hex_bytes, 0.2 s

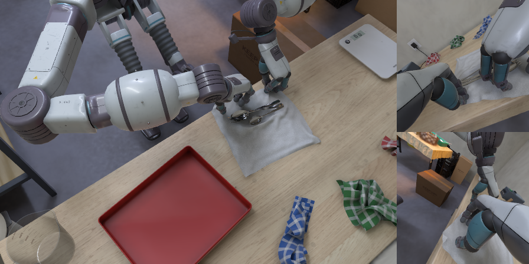R 103 911 629, 0 100 1, 79 -1 61, 42, tips 21 27 153, 30 89 154, 5 90 154. L 235 920 704, 0 100 -1, -65 1 76, 0, tips 19 -51 153, 31 -58 153, 7 -64 155. Base. Camera 1790, 0 87 50, 100 0 0

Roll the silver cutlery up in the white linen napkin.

7F37F784E800800800A14800800800800800800800800800800800800800800800FFF800800800800800800800800800800800800
